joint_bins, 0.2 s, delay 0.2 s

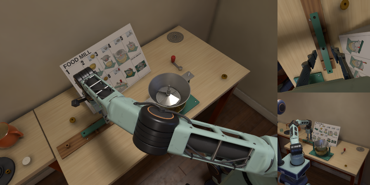R joints -45 71 -51 59 52 70 93, 632 254 72, 1 0 -100, 100 -5 1, 56. Torso joints 375. Base. Camera 164 343 850, 48 -31 -82, -64 -76 -8

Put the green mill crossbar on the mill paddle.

129 132 130 126 129 125 128 103 128 128 128 128
